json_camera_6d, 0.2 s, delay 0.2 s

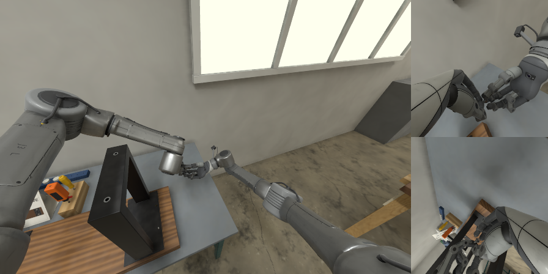R -110 181 745, -91 -4 -41, -30 76 58, 18, tips 16 33 134, 25 67 135, 7 68 135, -11 43 71. L -133 180 734, 1 75 66, 19 65 -74, 0, tips 19 -44 123, 19 -58 124, 7 -48 67, -12 -47 60. Base. Head -2 37. Camera 1489, 0 -79 -61
{"right": {"position": [-0.110, 0.181, 0.745], "rotation": [-0.290, -0.654, 0.698, -0.296, 0.755, 0.585], "gripper": 0.018, "thumb": [0.016, 0.033, 0.134], "index": [0.025, 0.067, 0.135], "middle": [0.007, 0.068, 0.135], "ring": [-0.011, 0.043, 0.071]}, "left": {"position": [-0.133, 0.180, 0.734], "rotation": [0.982, -0.132, 0.136, 0.189, 0.651, -0.735], "gripper": 0.000, "thumb": [0.019, -0.044, 0.123], "index": [0.019, -0.058, 0.124], "middle": [0.007, -0.048, 0.067], "ring": [-0.012, -0.047, 0.060]}, "base": [0.000, 0.000, 0.000], "head": [-0.036, 0.652]}

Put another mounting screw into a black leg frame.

{"right": {"position": [-0.109, 0.181, 0.745], "rotation": [-0.290, -0.654, 0.698, -0.296, 0.755, 0.585], "gripper": 0.003, "thumb": [0.017, 0.041, 0.134], "index": [0.025, 0.058, 0.136], "middle": [0.007, 0.059, 0.135], "ring": [-0.011, 0.044, 0.072]}, "left": {"position": [-0.133, 0.180, 0.734], "rotation": [0.981, -0.133, 0.138, 0.191, 0.649, -0.736], "gripper": 0.001, "thumb": [0.017, -0.051, 0.120], "index": [0.020, -0.051, 0.121], "middle": [0.007, -0.048, 0.068], "ring": [-0.012, -0.047, 0.060]}, "base": [0.000, 0.000, 0.000], "head": [-0.036, 0.652]}
